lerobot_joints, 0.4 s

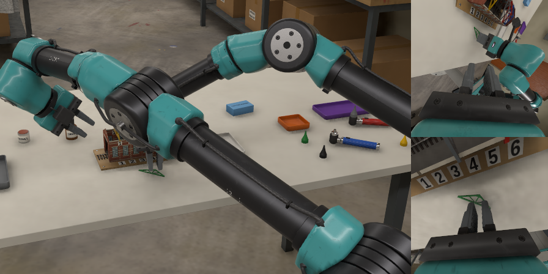R joints -21 68 65 -22 57 67, 755 17 31, -1 0 -100, -52 -85 0, 13. L joints 1 65 32 27 95 -9, 795 192 179, -17 -72 -67, -9 -67 74, 22. Camera -307 872 784, 64 -62 -45, -69 -72 1
{"right_j1.pos": -21.2, "right_j2.pos": 68.0, "right_j3.pos": 65.2, "right_j4.pos": -22.2, "right_j5.pos": 56.7, "right_j6.pos": 66.7, "right_grip.pos": 13, "left_j1.pos": 1.1, "left_j2.pos": 64.6, "left_j3.pos": 31.8, "left_j4.pos": 26.5, "left_j5.pos": 94.7, "left_j6.pos": -9.3, "left_grip.pos": 23}

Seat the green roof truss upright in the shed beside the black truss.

{"right_j1.pos": -22.0, "right_j2.pos": 67.4, "right_j3.pos": 64.5, "right_j4.pos": -21.8, "right_j5.pos": 58.4, "right_j6.pos": 95.7, "right_grip.pos": 75, "left_j1.pos": 1.1, "left_j2.pos": 64.6, "left_j3.pos": 31.8, "left_j4.pos": 26.5, "left_j5.pos": 94.7, "left_j6.pos": -9.3, "left_grip.pos": 23}
